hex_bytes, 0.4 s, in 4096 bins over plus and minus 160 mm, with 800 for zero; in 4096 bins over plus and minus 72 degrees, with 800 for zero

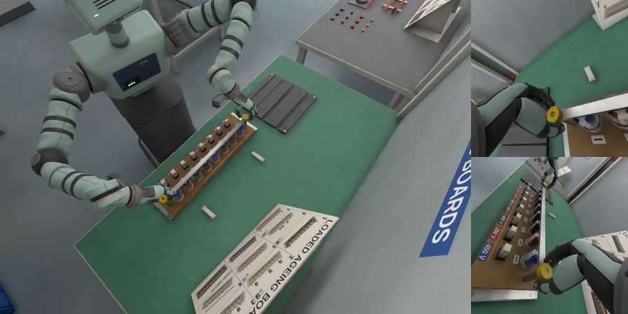R -275 730 226, -1 100 -1, 95 1 32, 33, tips 13 17 105, 20 62 105, 5 62 105. L 16 731 568, -2 100 -1, -98 -1 19, 33, tips 13 -16 104, 20 -62 105, 5 -62 105. Base. Camera 832, -3 89 46, 100 3 0

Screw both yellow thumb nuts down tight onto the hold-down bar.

7EB8038047F18013E79798008008008008008008008008007FC8047FD8068023F4961800800800800800800800800800800800800
